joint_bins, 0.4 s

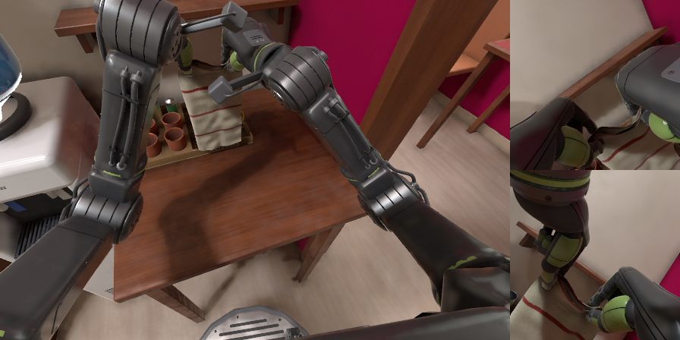R joints 50 16 -36 117 9 -72 34, 569 -23 288, 65 25 -72, 69 22 69, 0, tips 14 40 125, 20 52 126, 6 45 63, -10 43 56, -22 41 51. L joints 58 -1 -29 109 -3 -110 35, 555 58 286, 37 -4 -93, -92 -12 -36, 0, tips 16 -40 123, 17 -54 124, 7 -45 63, -11 -43 56, -22 -42 51. Torso joints 373. Base. Head -8 52. Camera 98 -11 535, 61 -9 -79, -14 -99 0

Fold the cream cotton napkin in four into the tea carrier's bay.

128 128 128 128 128 128 128 0 128 128 128 128 128 128 128 128 128 128 128 128 128 128 128 128 128 128 128 128 128 128 0 128 128 128 128 128 128 128 128 128 128 128 128 128 128 128 128 128 128 128 128 128
